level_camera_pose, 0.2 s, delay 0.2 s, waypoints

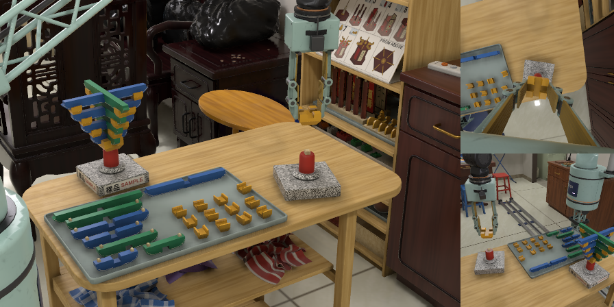R 196 693 1736, 0 100 0, 98 0 17, 55. Base. Camera 923, 0 43 90, 100 1 0
R549673684500600500598500517055 B500500500

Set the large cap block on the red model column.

R550675684500600500598500518045
